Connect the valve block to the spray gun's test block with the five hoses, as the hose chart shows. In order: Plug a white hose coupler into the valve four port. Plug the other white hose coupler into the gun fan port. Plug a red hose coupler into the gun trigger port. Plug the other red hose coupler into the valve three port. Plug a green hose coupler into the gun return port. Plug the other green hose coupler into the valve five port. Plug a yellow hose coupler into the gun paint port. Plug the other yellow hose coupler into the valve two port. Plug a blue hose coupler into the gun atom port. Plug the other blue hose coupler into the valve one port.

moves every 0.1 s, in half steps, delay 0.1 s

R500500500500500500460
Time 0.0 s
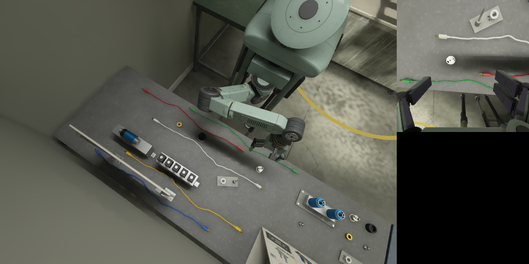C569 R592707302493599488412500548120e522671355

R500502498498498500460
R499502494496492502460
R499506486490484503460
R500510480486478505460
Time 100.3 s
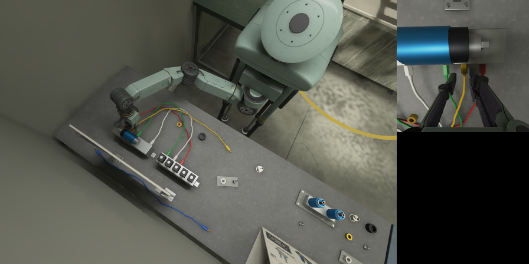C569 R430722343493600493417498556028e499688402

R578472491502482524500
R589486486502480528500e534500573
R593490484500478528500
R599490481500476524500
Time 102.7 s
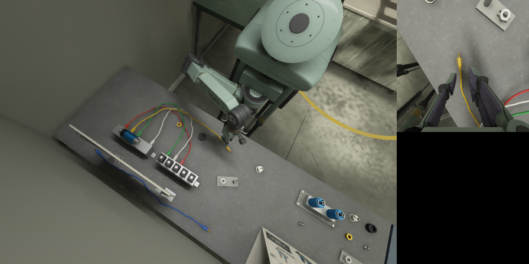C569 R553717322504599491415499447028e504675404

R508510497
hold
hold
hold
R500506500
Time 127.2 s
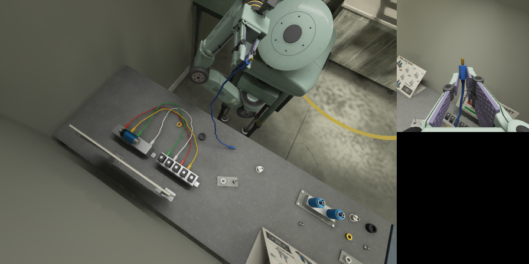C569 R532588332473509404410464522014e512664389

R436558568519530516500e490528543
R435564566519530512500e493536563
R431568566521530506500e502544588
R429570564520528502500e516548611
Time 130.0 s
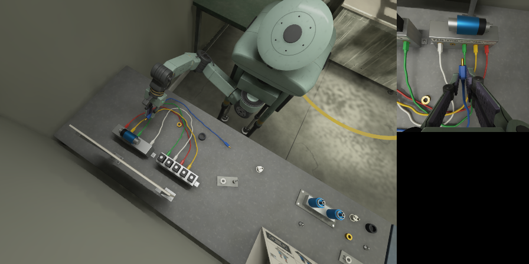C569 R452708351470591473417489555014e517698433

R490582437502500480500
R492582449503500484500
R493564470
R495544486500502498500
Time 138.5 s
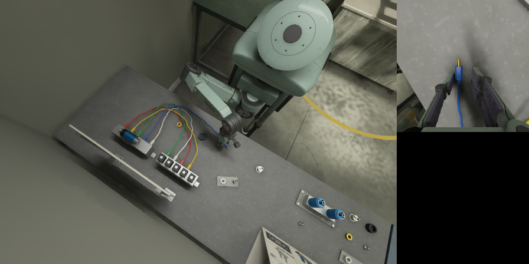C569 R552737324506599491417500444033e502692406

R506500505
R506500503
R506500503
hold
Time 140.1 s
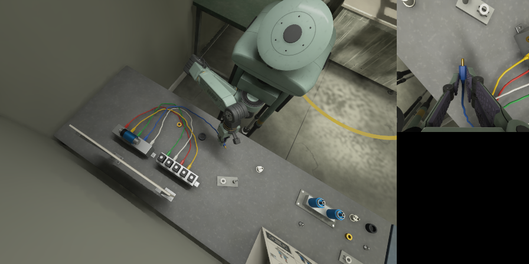C569 R544712321496599486407491464015e508680407

R432432458487538511500e500482474
R428446452485538511500e498488474
R425466446483534510500e496494478
R423486442481534510500e499494486
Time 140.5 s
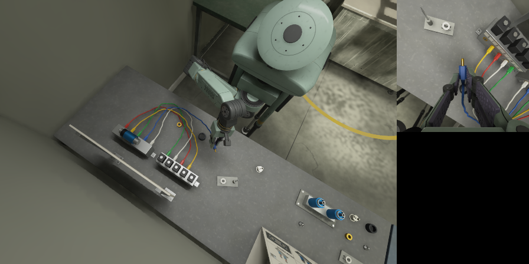C569 R530699312485597479402483491015e507677402

R431506444481534508500
R443524447482536504500
R460544455486536497500e489514487
R479560462487536491500e474538476
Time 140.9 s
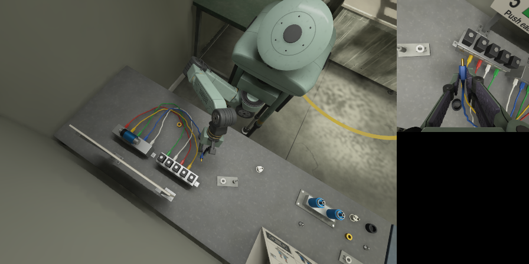C569 R516701301476593473404481518015e507676399

R497576470489536485500e472546480
R510584479490534483500e481536490
R515586485492532483500e486532497
R515580487493528485500
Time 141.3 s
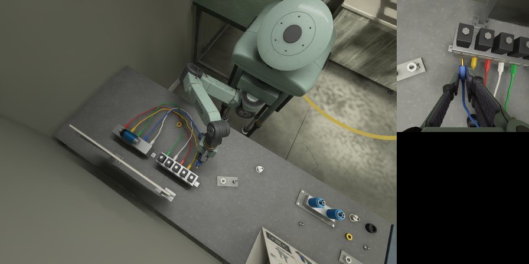C569 R516717295479594472410493543015e503683395

R509564491495520490500
R504546496498512496500
R500524500498506498500
hold
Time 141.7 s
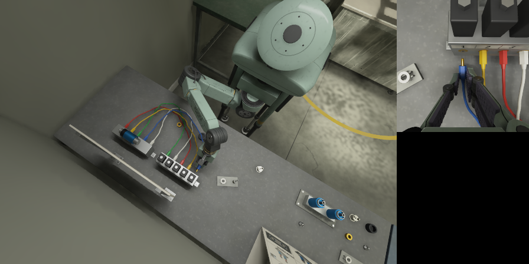C569 R517729293481594472416499555015e501687395

R500500500
hold
hold
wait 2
R498498498506500497500
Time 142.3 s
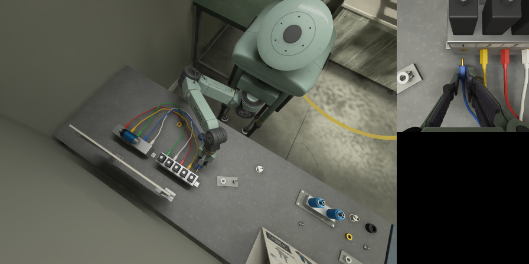C569 R517730293481594471416500555015e501688395

R497496494511502493500
R495494490517502488500
R493492489523504486500
R491492487523504486500
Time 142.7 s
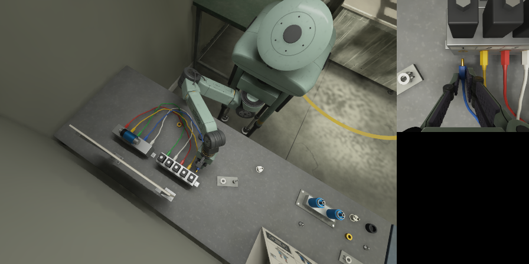C569 R517729292485596478417500556015e500686391

R493492485519502488500
R491494485511502493500
R488498483
R491500489
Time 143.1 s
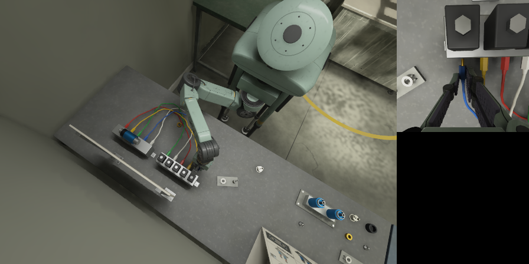C569 R515727289494599492418499557015e500684381

hold
R498498496498500500500
hold
R498500496
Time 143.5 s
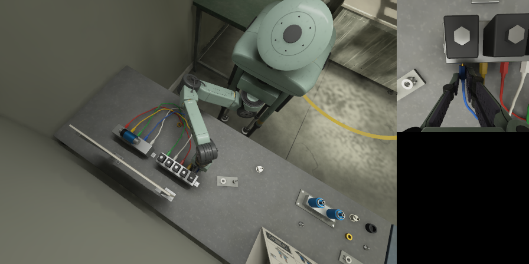C569 R514727288494600493418499557015e500684380

R495500490
R491500487
R488500483
R488500481
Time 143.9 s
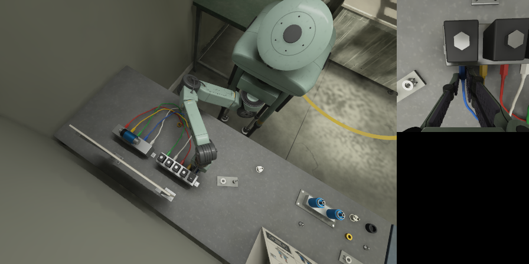C569 R513727287495600493418499557015e500684379

R488502481
R488502483
R495500492
R500500498
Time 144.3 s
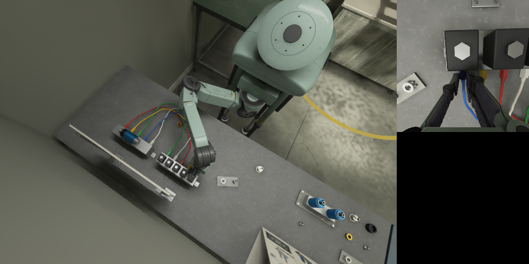C569 R513727286495600494418499557014e500684377

R502500502
R502500504
hold
hold
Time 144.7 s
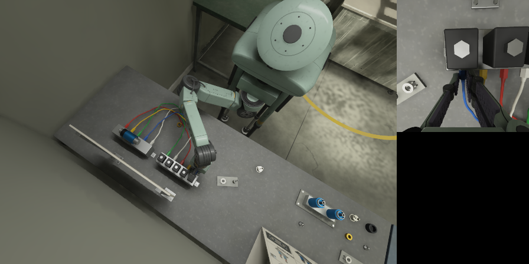C569 R513728286494600492418500557014e500684378

R500500500
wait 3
R500500500500500500513
hold
hold
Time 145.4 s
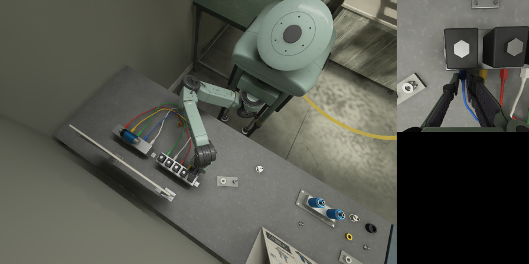C569 R513728286494599492418500557015e500684378

hold
hold
hold
R502494502
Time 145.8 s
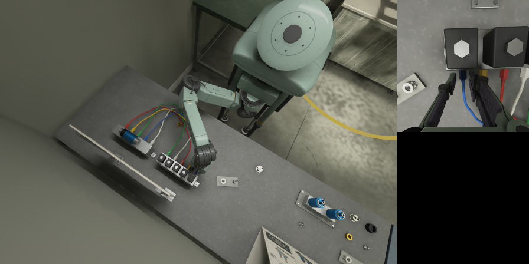C569 R513728286494599492418500557028e500684378

R505482506
R509466513500500500505
R514450521498500500500
R521438532496500504518
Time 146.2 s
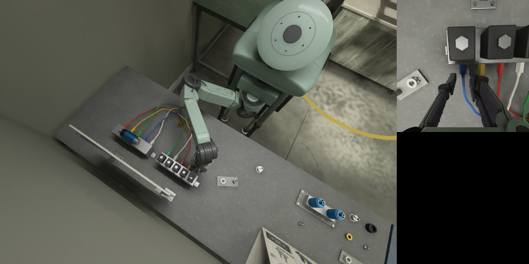C569 R514723288494599492418500557030e500682379

R530436548493500507500
R539436557489500509522
R542438563489500511500
R539442561491500511517e515492553
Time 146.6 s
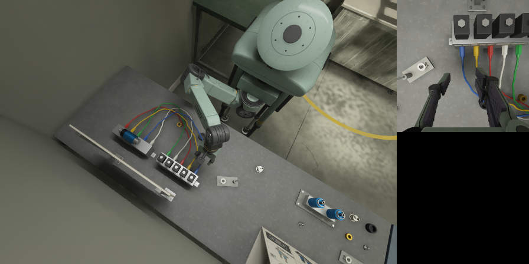C569 R521709298488598485418499557058e504677389

R537448557491500509500e507504540
R530458548493500507512
R521470534494500505500e506504522
R514480521e496510504
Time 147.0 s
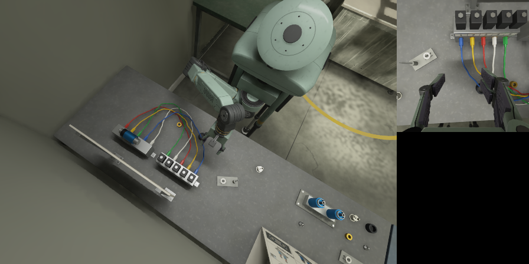C569 R528699309481596478418497558075e507676399

R507492509500500500500e494510495
hold
hold
hold
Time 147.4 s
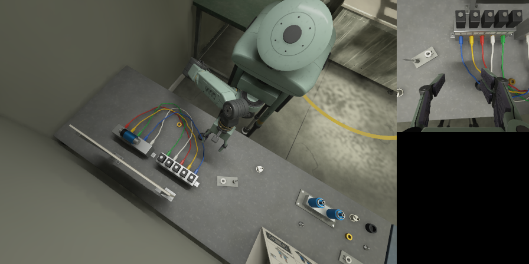C569 R529697311480595477418497558075e507677399

hold
hold
hold
hold
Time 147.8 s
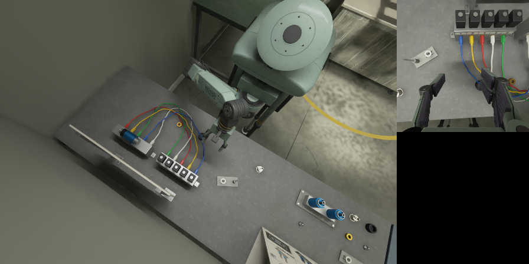C569 R529697311481596478418497558075e507677399

hold
hold
hold
hold
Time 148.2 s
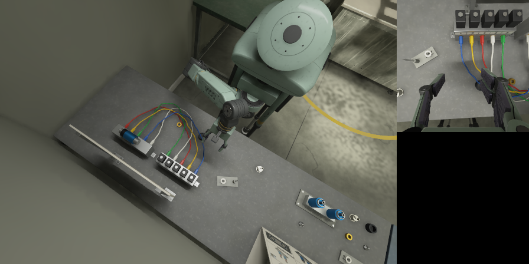C569 R529697311481596478418497558075e507677399

done
